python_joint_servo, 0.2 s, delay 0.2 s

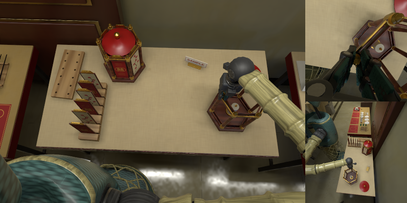R joints 134 74 33 117 93 72 33, 599 -472 268, 1 0 -100, 6 -100 0, 13. Torso joints 783. Base. Camera 156 -255 1252, 33 8 -94, 19 -98 -1
arm.servo_j([2.333, 1.295, 0.583, 2.042, 1.630, 1.262, 0.578])
arm.gripper.move(0.013)
torso.move(0.783)
base.move(0.000, 0.000, 0.000)

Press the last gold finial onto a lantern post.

arm.servo_j([2.316, 1.289, 0.577, 2.035, 1.623, 1.240, 0.577])
arm.gripper.move(0.000)
